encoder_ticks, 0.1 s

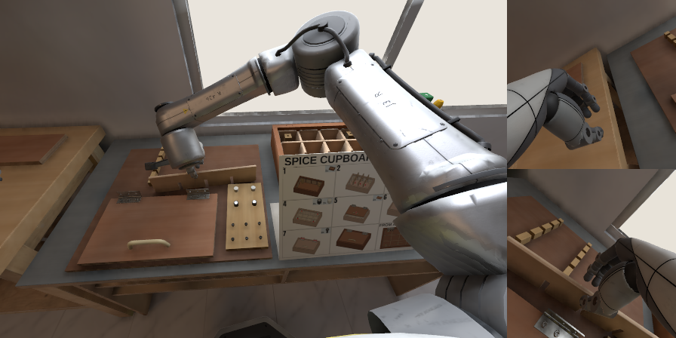R joints 101 24 -99 92 -123 68 -76, 625 72 102, 10 0 -100, 99 -3 10, 24, tips 15 31 134, 25 70 135, 7 71 135, -11 43 71. L joints 11 79 3 117 65 -77 34, 567 531 222, 0 0 -100, -100 -8 0, 24, tips 15 -30 134, 26 -70 135, 6 -70 136, -11 -44 71. Torso joints 686. Base. Head -13 46. Camera 134 -15 586, 67 -16 -72, -23 -97 0
3203,2323,920,3091,644,2820,1182,24,15,31,134,25,70,135,7,71,135,-11,43,71,2176,2945,2083,3378,2792,1177,2440,24,15,-30,134,26,-70,135,6,-70,136,-11,-44,71,686,0,0,2048,1899,2571

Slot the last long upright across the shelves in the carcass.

3184,2310,910,3085,621,2816,1199,24,15,30,134,25,70,135,7,70,135,-11,43,71,2176,2945,2083,3378,2792,1177,2440,24,15,-30,134,26,-70,136,6,-70,136,-11,-44,71,686,0,0,2048,1900,2571
